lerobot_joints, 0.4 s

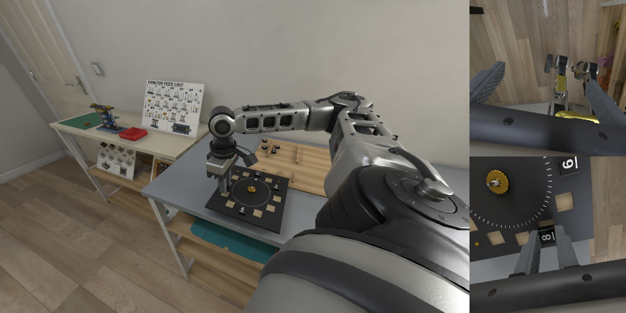R joints 98 76 -99 123 91 -88 28, 350 -309 77, 0 0 -100, -33 95 0, 21. L joints 136 58 -101 103 121 -112 49, 360 280 317, 0 0 -100, 0 -100 0, 110. Torso joints 374. Base. Head -49 34. Camera 98 -66 425, 54 -62 -57, -75 -66 0
{"right_j1.pos": 97.8, "right_j2.pos": 76.1, "right_j3.pos": -99.0, "right_j4.pos": 123.5, "right_j5.pos": 90.7, "right_j6.pos": -87.8, "right_j7.pos": 28.2, "right_grip.pos": 19, "left_j1.pos": 136.3, "left_j2.pos": 58.4, "left_j3.pos": -101.2, "left_j4.pos": 103.2, "left_j5.pos": 120.8, "left_j6.pos": -111.8, "left_j7.pos": 48.5, "left_grip.pos": 100, "t1.pos": 373.7, "forward.pos": 0.0, "left.pos": 0.0, "turn_left.pos": 0.0, "pan.pos": -48.8, "tilt.pos": 34.4}

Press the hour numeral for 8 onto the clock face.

{"right_j1.pos": 96.4, "right_j2.pos": 76.1, "right_j3.pos": -99.6, "right_j4.pos": 123.2, "right_j5.pos": 89.5, "right_j6.pos": -86.3, "right_j7.pos": 28.1, "right_grip.pos": 0, "left_j1.pos": 136.3, "left_j2.pos": 58.4, "left_j3.pos": -101.2, "left_j4.pos": 103.2, "left_j5.pos": 120.8, "left_j6.pos": -111.8, "left_j7.pos": 48.5, "left_grip.pos": 100, "t1.pos": 373.7, "forward.pos": 0.0, "left.pos": 0.0, "turn_left.pos": 0.0, "pan.pos": -48.8, "tilt.pos": 34.4}
